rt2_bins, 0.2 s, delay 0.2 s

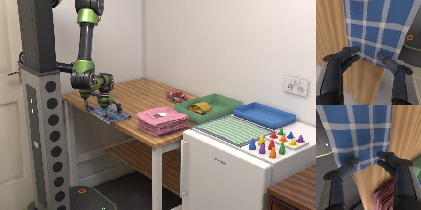R 280 -103 33, 53 0 -85, 85 0 53, 41, tips 0 -30 145, 12 28 147, -12 28 146. L 280 119 32, 53 1 -85, -85 0 -53, 40, tips 0 29 145, 12 -28 147, -12 -28 146. Base. Camera -1058 -2208 956, 58 74 -33, 78 -62 0

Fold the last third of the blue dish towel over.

0 124 128 135 128 128 128 152 128 126 127 128 130 128 128 130 128 124 128 136 128 128 128 152 128 130 128 128 126 128 128 126 128 128 128 128
